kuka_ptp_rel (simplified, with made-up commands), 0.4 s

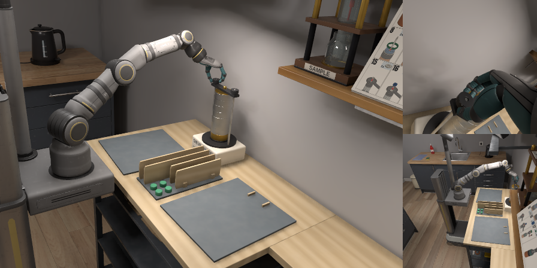R joints -19 50 -19 32 -21 66 66, 696 54 1170, 27 2 -96, 65 -74 17, 26, tips 12 19 104, 20 57 105, 5 57 104. Torso joints 579. Base. Camera -255 -1155 1663, 54 72 -44, 82 -56 8

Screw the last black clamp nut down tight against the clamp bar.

PTP_REL {A1 -0.36, A2 -4.79, A3 0.95, A4 8.51, A5 -0.41, A6 -6.96, A7 -4.44}
GRIP(28.4)
SET_thumb({thumb_x -3.3, thumb_y -14.2, thumb_z 2.8})
SET_index({index_x 0.8, index_y 7.8, index_z 1.2})
SET_middle({middle_x 0.1, middle_y 6.1, middle_z 1.6})
